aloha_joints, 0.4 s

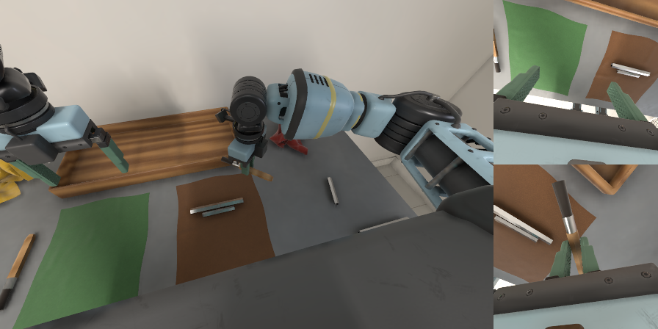R joints 100 29 -82 103 81 -94 25, 467 -100 86, 0 1 -100, 75 -67 -1, 17. L joints 138 48 -104 115 -72 88 -116, 431 217 220, 0 0 -100, 0 -100 0, 110. Torso joints 451. Base. Head -14 52. Camera 160 -19 499, 60 -15 -78, -25 -97 0
[2.400, 0.840, -1.821, 2.001, -1.256, 1.536, -2.024, 1.00, 1.746, 0.502, -1.428, 1.798, 1.418, -1.647, 0.434, 0.15, 0.451, 0.000, 0.000, 0.000, -0.250, 0.901]

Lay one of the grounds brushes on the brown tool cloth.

[2.400, 0.841, -1.821, 2.001, -1.256, 1.535, -2.024, 1.00, 1.743, 0.441, -1.440, 1.844, 1.415, -1.646, 0.277, 0.12, 0.451, 0.000, 0.000, 0.000, -0.250, 0.901]
